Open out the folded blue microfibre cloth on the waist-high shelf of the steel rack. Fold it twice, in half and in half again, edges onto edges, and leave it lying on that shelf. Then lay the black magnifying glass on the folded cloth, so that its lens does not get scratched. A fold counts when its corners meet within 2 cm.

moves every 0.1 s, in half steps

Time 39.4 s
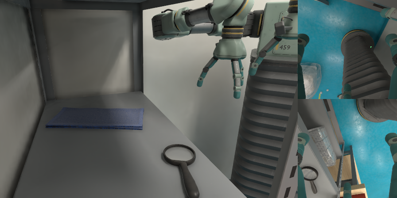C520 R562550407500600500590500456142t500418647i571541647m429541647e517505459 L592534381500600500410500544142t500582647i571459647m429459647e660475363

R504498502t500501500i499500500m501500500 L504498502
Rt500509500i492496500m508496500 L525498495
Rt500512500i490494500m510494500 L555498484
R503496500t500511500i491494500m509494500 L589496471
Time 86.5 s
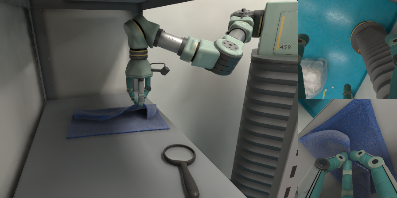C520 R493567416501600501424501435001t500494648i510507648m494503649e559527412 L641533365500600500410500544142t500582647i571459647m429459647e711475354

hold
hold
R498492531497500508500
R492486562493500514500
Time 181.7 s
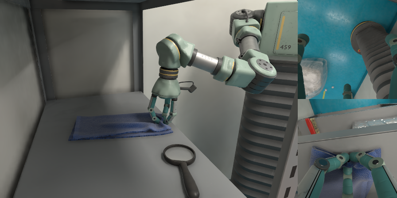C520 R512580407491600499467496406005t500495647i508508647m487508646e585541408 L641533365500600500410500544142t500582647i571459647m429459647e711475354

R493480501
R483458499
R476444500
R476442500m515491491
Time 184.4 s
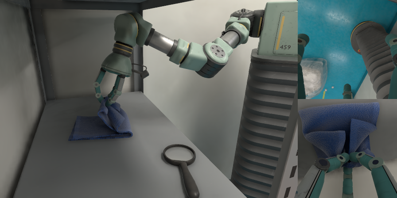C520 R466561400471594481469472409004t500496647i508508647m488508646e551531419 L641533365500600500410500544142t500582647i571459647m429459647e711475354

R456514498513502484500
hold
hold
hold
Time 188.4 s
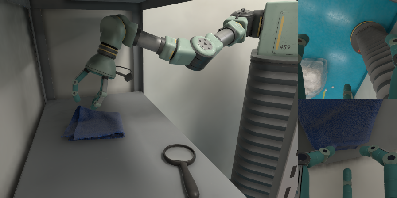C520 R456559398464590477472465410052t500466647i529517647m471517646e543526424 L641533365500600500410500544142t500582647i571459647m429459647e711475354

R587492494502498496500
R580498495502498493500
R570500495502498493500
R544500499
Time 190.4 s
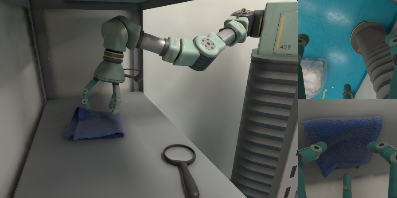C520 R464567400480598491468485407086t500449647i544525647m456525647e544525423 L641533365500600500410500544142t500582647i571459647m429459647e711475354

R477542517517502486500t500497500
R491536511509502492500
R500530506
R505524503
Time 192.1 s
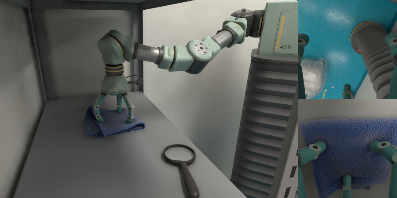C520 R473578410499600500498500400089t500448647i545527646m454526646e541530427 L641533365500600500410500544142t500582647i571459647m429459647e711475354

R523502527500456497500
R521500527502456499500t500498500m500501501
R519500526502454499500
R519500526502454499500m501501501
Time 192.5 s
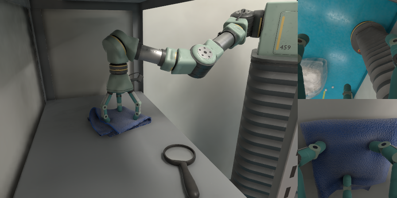C520 R476578414500600500524500403090t500447647i546527646m453526647e544533426 L641533365500600500410500544142t500582647i571459647m429459647e711475354

R516500525500454500500i502499500
R515500524500454500500
R514500522500454500500i502499501m501500500
R512500524502456499500
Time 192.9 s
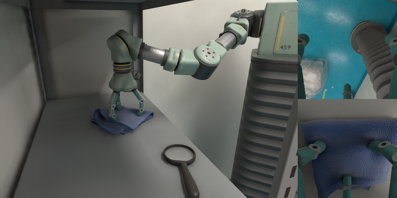C520 R478578418500600500550500414090t500447647i546526646m454527647e547533423 L641533365500600500410500544142t500582647i571459647m429459647e711475354

R512500524502456499500
R510500523502454499500i502500500
R510502523500454500500
R510502523500454500500
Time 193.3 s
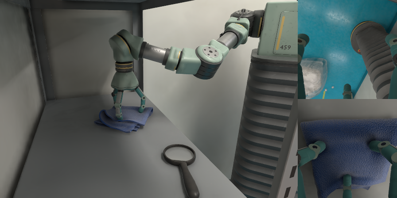C520 R480578422500600500572500430090t500447647i546526647m454526647e549532422 L641533365500600500410500544142t500582647i571459647m429459647e711475354

R510500523500456500500m501501499
R508500522502454499500
R507500523502454499500
R505500522500456500500m500501500
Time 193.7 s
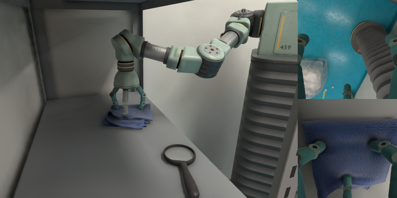C520 R481578425501600500588500452090t500447647i546526647m455526646e550531420 L641533365500600500410500544142t500582647i571459647m429459647e711475354

R505500522500458500500
R506500519500464500500
R505500515500476500500
R504500507500488500500m500501501
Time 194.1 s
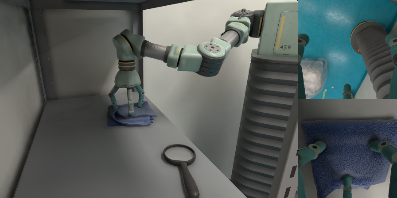C520 R482578428501600500596500473090t500447647i546526647m454527646e550530420 L641533365500600500410500544142t500582647i571459647m429459647e711475354

Ri501501500
R503500503
hold
R503496503500500500500t500503500i497498500m504498500
R506474498500506500500t500512500i490494500m510494500
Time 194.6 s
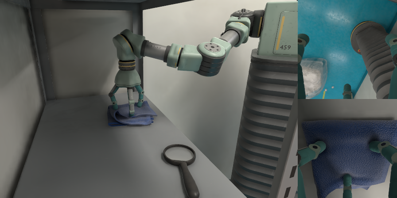C520 R482578429501600500597500474087t500448647i545526647m456526647e550530420 L641533365500600500410500544142t500582647i571459647m429459647e711475354

R511450491500516503500i490494500m510494500
R521450479498536507500t500512500i490494500m510494500
R531466468499554511500t500512500i489494500m510494500
R538484462499564511500t500512500i489494500m511494500
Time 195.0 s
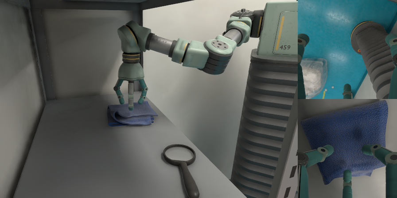C520 R485571424496600500588504452056t500465647i532518647m468518647e554527416 L641533365500600500410500544142t500582647i571459647m429459647e711475354

R539488459500568513500t500512500i489494500m511494500
R537490460498568513500t500502499i497498499m503498499
R536490459498570513500t500508498i490494497m509494497
R536492459498570513500t500502500i498499500m502499500
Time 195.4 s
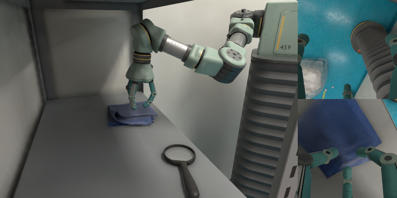C520 R491569417489599503559509420035t500474646i522513645m478513645e563533413 L641533365500600500410500544142t500582647i571459647m429459647e711475354

R536492459498570513500t500505499i494497498m506496498e535542501
R536492459498568513500t500500501i500500501m500500501
R536492462498566513500t500502499i497498499m503498499
R533492464499562511500t500507498i491495497m508495497
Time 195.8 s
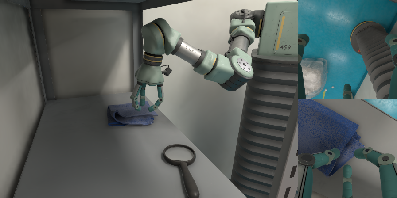C520 R497568409483598508520511403029t500477645i519511645m480511645e570540412 L641533365500600500410500544142t500582647i571459647m429459647e711475354

R528492471498554510500t500501500i499499500m501500500
R518494482500534506500t500504499i495497498m505497498
Rt500496502i505503503m495503503
hold
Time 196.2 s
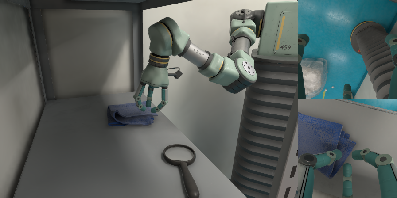C520 R500568406481598512500512401025t500478646i517510645m482510645e572542412 L641533365500600500410500544142t500582647i571459647m429459647e711475354

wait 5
R500498503
hold
hold
hold
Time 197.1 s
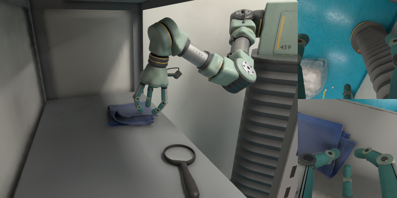C520 R500568406481598511500512401031t500476647i520512647m479512647e572542412 L641533365500600500410500544142t500582647i571459647m429459647e711475354

R496508501502496493500t500496500i504502500m497502500e489490499
R492518499507492486500e477478498
R486528496509486479500m497502500e464472502
R483532496512484477500
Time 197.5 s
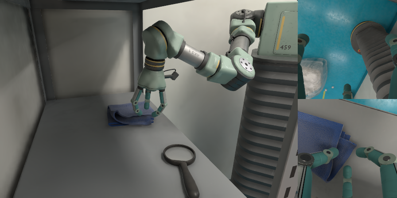C520 R499571405488598514505515401038t500472647i524513647m477514647e570539412 L641533365500600500410500544142t500582647i571459647m429459647e711475354

R485536497509486479500
R489532499507490484500
R496530501
R500526503
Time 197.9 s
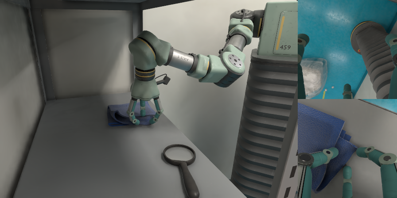C520 R496577405498598519514519403040t500472647i524514647m476514647e563537414 L641533365500600500410500544142t500582647i571459647m429459647e711475354

R503516503
R503504503500500500500
hold
hold
hold
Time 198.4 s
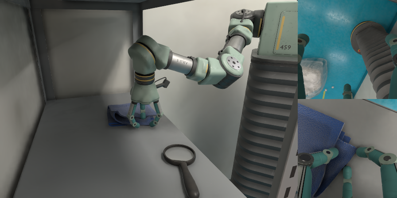C520 R496580405498598519514519403039t500472646i524514647m476514647e563539415 L641533365500600500410500544142t500582647i571459647m429459647e711475354

R501500504496500501500t500504500i495497500m505497500
R502500506494500502500
R501500507t500505500i495497500m505497500
R501498507t500505500i495497500m505497500
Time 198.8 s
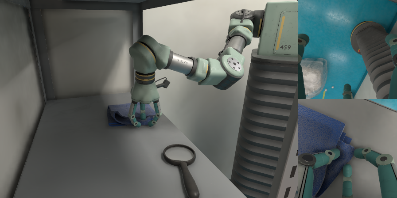C520 R496580405497599517514517402029t500476647i519511647m481511647e563540415 L641533365500600500410500544142t500582647i571459647m429459647e711475354

R501498507t500505500i495497500m505497500
R501498507t500505500i495497500m505497500
R501498507t500505500i495497500m505497500
Rt500505500i495497500m505497500
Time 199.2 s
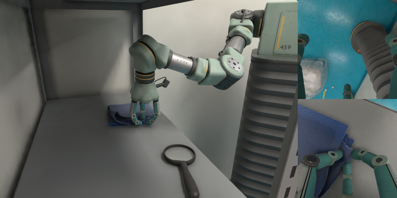C520 R496580406497599517514517402017t500482647i513508647m486508647e563540415 L641533365500600500410500544142t500582647i571459647m429459647e711475354

R501498507t500506500i495497500m505497500
Rt500506499i494497499m506497499
R501498507t500506499i494497499m506497499
R501500507t500506499i494497499m506496499
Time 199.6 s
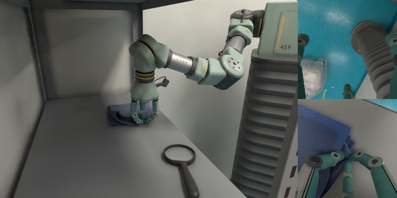C520 R496579407497599517514517402007t500486647i509505647m491506648e563540415 L641533365500600500410500544142t500582647i571459647m429459647e711475354

R502500509t500501499i495497499
Rt500500499i494496499
R501500507t500505498i495497497m506496497
Rt500509497i490495494m510494494
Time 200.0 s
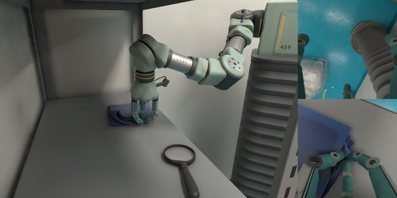C520 R496579408497599516514517402006t500486647i508504648m491505648e564540415 L641533365500600500410500544142t500582647i571459647m429459647e711475354

Rt500512495i487493491m514492491
R501498504
R501486507
R501474510
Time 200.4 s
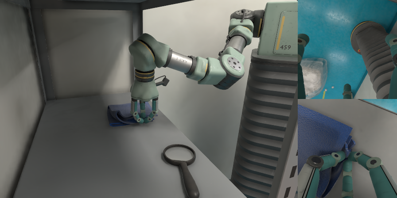C520 R496578408497599517514517402005t500487647i508504648m492505648e564539415 L641533365500600500410500544142t500582647i571459647m429459647e711475354

R499464511
R501462510
R501472507
hold
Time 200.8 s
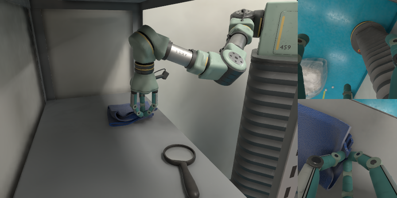C520 R496573409497599516514517402005t500487647i508504648m492505648e564535413 L641533365500600500410500544142t500582647i571459647m429459647e711475354

hold
hold
hold
R503510500
R503522497
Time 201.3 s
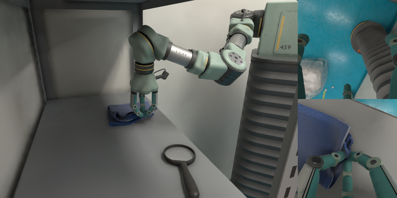C520 R496574409497599516514517402005t500487647i508504648m492505648e564535413 L641533365500600500410500544142t500582647i571459647m429459647e711475354

R505532496
R502530496
R502520499
hold
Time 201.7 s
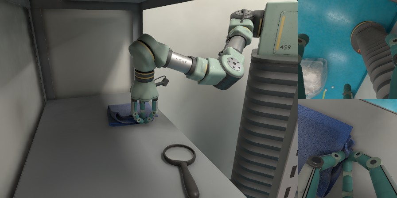C520 R496579408497599517514517402005t500487647i508504648m492505648e564540415 L641533365500600500410500544142t500582647i571459647m429459647e711475354

hold
hold
R503500500t500508496i489494493m511494493
R503500497t500499498i500500496m500500496
R503500497t500489500i512507499m488507499
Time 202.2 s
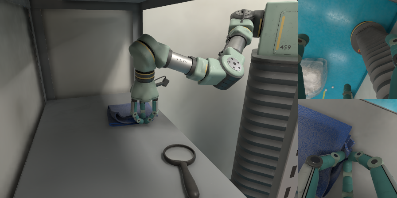C520 R496579408497599517514517402007t500486646i509505646m491506646e564540415 L641533365500600500410500544142t500582647i571459647m429459647e711475354

R503500497t500486501i516509500m484509500
R502498499t500486501i516509501m484508501
R502498499t500489500i509505500m492504500
R502498499t500492500i503502500
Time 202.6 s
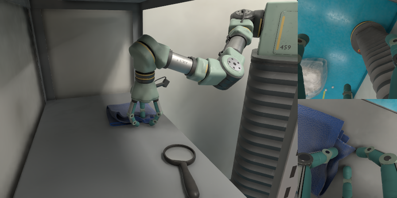C520 R496580407497599517514517402041t500470646i524514646m476514646e564540415 L641533365500600500410500544142t500582647i571459647m429459647e711475354

R503498497
R503498497t500498500
R503498497t500500501
R503498497t500502500
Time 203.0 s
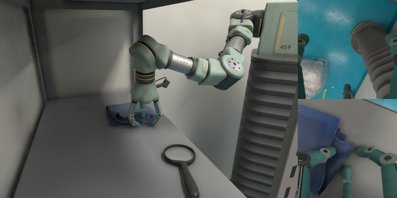C520 R496580406497599517514517402043t500467647i524514646m476514646e564540415 L641533365500600500410500544142t500582647i571459647m429459647e711475354

R502498499
R502498499t500503500
R500498497t500503500
R503498497t500503500
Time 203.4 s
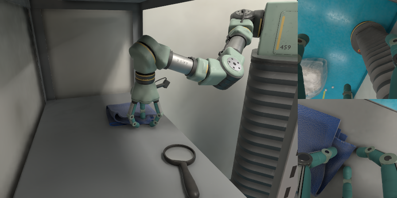C520 R496580405497599517514517402041t500470647i524514646m476514646e563540415 L641533365500600500410500544142t500582647i571459647m429459647e711475354

R502494499t500503499
R503474500498504501500
R501452502496512501500t500503500
R503450500494532502500t500502500e496458483
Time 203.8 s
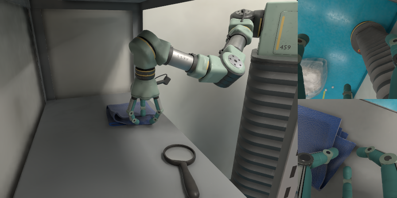C520 R496575405497599515510516402039t500473646i524514646m476514646e564537414 L641533365500600500410500544142t500582647i571459647m429459647e711475354

R504466502491552502500t500500501e492466488
R504482502490564503500t500499500e495474491
R503486503490568503500e493486498
R503486500490568503500e493486498
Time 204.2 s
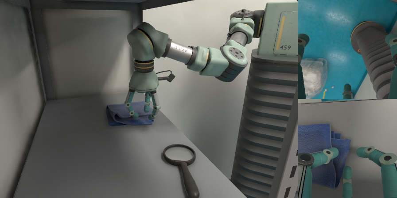C520 R497572404500599510472510405040t500472646i524514646m476514646e563532412 L641533365500600500410500544142t500582647i571459647m429459647e711475354

R503486500490568503500e494490500
R503486500490566503500e499486496
R504486502490566503500e502488496
R504488502490560503500
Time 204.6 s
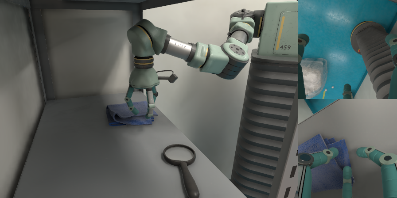C520 R497570404501600503435503424040t500472646i524514646m476514646e564530411 L641533365500600500410500544142t500582647i571459647m429459647e711475354

R504490502491552502500
R501492502496532501500
hold
R501496502500504500500
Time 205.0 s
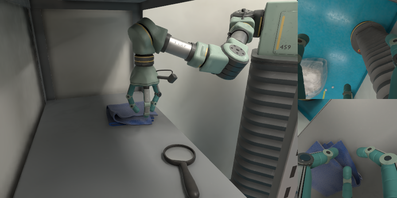C520 R497569404501600500422501438040t500472646i524514646m476514646e564530411 L641533365500600500410500544142t500582647i571459647m429459647e711475354

hold
hold
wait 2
R504516505494500500500t500495500i504503500m496503500
R504536505489500499500
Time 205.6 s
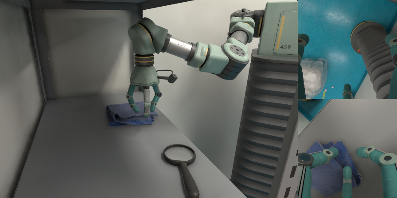C520 R497570403501600500422500438042t500471646i525514646m475514646e564531411 L641533365500600500410500544142t500582647i571459647m429459647e711475354

R504546505489500499500t500496500i504502500
R503540503
R503532503497500500500
R503526503
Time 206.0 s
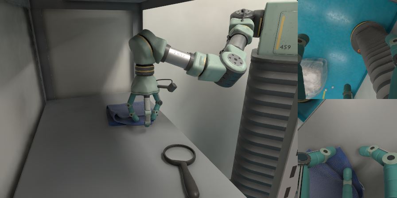C520 R498578404501600495422498438050t500467646i529517647m472517646e565538414 L641533365500600500410500544142t500582647i571459647m429459647e711475354

R503516503
hold
Rm499500501
hold
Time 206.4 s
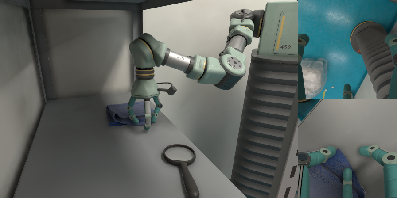C520 R498580404501600495422497438049t500467646i529517647m472517646e565540415 L641533365500600500410500544142t500582647i571459647m429459647e711475354

hold
R503504503497500497500t500505500i496498500m503498501
R501506504
Rt500505500i496498500m504498500
R502506506t500505500i496497500m503497500
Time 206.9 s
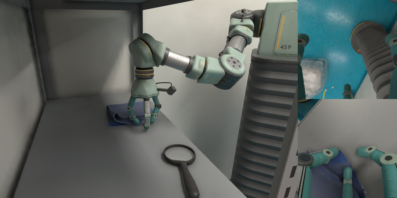C520 R498580404501600494422497438041t500473646i525514647m475515646e564540415 L641533365500600500410500544142t500582647i571459647m429459647e711475354

Rt500505500i496497500m503497500
R502506506499500498500t500505500i496497500
Rt500505500i496498500m502498501
R502504506t500505500i496498500
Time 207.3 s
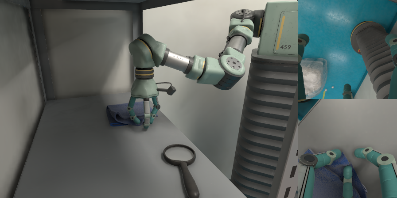C520 R497580405501600493422497438030t500479646i520511647m479514645e564540415 L641533365500600500410500544142t500582647i571459647m429459647e711475354

Rt500505500i496498500m501498501
R504504507t500505500i496498500m501498501
Rt500505500i496498500m501498501
Rt500505500i496498500m501498501
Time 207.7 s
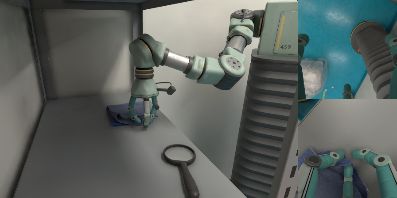C520 R497580405501600493422497438020t500485647i516509647m482512645e564540415 L641533365500600500410500544142t500582647i571459647m429459647e711475354

R502504506t500505500i496497500m501498502
R502504506t500505500i495497500m501498502
R504504507t500505500i495497500m501497501
Rt500505500i495497500m501497501
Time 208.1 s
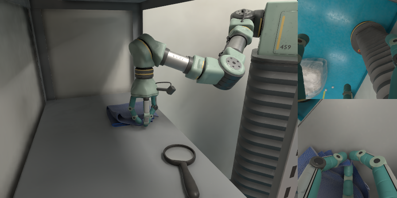C520 R497580406501600493422497438010t500491647i510506647m485511645e564540415 L641533365500600500410500544142t500582647i571459647m429459647e711475354

R502504506t500505500i495497500m501497501
R502504506t500506500i495497500
Rt500506499i495497499m497499501
R504502505t500506499i494497499
